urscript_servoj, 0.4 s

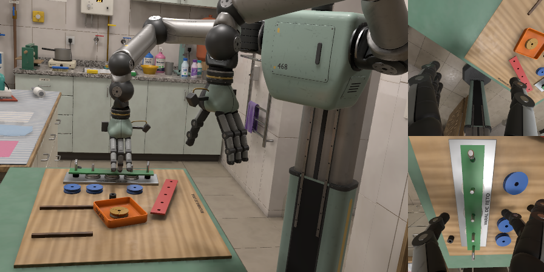R joints 90 68 -113 102 -68 -5 63, 456 -423 77, 0 0 -100, 50 87 0, 100, tips 0 -61 145, 23 103 129, 0 57 146, -23 102 129. L joints 117 15 -118 95 -68 24 -102, 541 63 263, 0 0 -100, 0 -100 0, 126, tips 0 76 145, 23 -74 147, 0 -74 147, -23 -74 147. Torso joints 873. Base. Camera 1247 709 527, -70 -67 -24, -71 70 9
servoj([1.5786, 1.1925, -1.9681, 1.7818, -1.1895, -0.0798, 1.0960]) # right
rq_move(52) # right
set_thumb([0.000, -0.061, 0.145]) # right
set_index([0.023, 0.103, 0.129]) # right
set_middle([0.000, 0.057, 0.146]) # right
set_ring([-0.023, 0.102, 0.129]) # right
servoj([2.0475, 0.2567, -2.0563, 1.6538, -1.1793, 0.4276, -1.7730]) # left
rq_move(0) # left
set_thumb([0.000, 0.076, 0.145]) # left
set_index([0.023, -0.074, 0.147]) # left
set_middle([0.000, -0.074, 0.147]) # left
set_ring([-0.023, -0.074, 0.147]) # left
set_torso([0.873])
set_base([0.000, 0.000, 0.0000])

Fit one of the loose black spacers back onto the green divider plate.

servoj([1.6213, 1.0475, -1.9978, 1.7367, -1.1884, -0.0391, 0.8028]) # right
rq_move(107) # right
set_thumb([0.000, -0.050, 0.145]) # right
set_middle([0.000, 0.038, 0.147]) # right
set_ring([-0.023, 0.103, 0.129]) # right
servoj([2.0436, 0.2566, -2.0577, 1.6539, -1.1769, 0.4237, -1.7723]) # left
set_torso([0.875])
set_base([0.000, 0.000, -0.0003])
